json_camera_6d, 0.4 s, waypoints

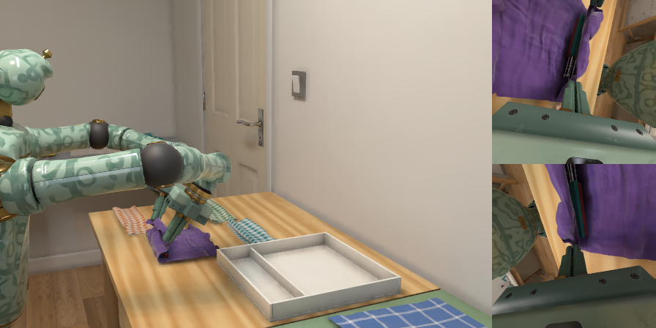R -195 186 1319, -54 84 5, 77 47 43, 2. L -256 153 1483, -25 86 -44, -77 -46 -44, 2. Base. Camera 521, -1 -98 -21
{"right": {"position": [-0.195, 0.186, 1.319], "rotation": [-0.341, -0.274, 0.899, 0.770, 0.467, 0.435], "gripper": 0.002}, "left": {"position": [-0.256, 0.153, 1.483], "rotation": [0.582, -0.229, -0.780, -0.773, -0.456, -0.442], "gripper": 0.002}, "base": [0.000, 0.000, 0.000]}

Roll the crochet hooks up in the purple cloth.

{"right": {"position": [-0.182, 0.201, 1.327], "rotation": [-0.315, -0.252, 0.915, 0.705, 0.583, 0.404], "gripper": 0.004}, "left": {"position": [-0.243, 0.167, 1.491], "rotation": [0.610, -0.210, -0.764, -0.713, -0.565, -0.415], "gripper": 0.004}, "base": [0.000, 0.000, 0.000]}
